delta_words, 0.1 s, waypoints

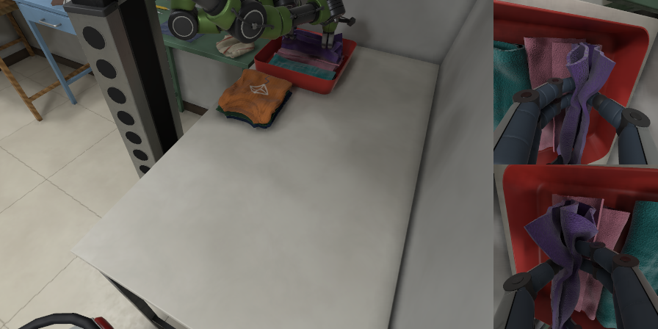R 320 556 1113, 16 94 31, -25 34 -91, 4, tips 0 -14 145, 12 7 147, -12 8 145. L 188 557 1188, 16 94 31, 44 -35 83, 3, tips 0 14 145, 12 -5 145, -12 -7 147. Base. Camera 659, 0 76 65, 100 0 0

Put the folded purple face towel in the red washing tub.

R left 9 down 18 near 17 tipaway 3 tipright 2 close 4t500514494i500488495m500492496 L left 9 down 18 near 17 tipaway 3 tipright 2 close 3t500488495i500507497m500511495 B500500500
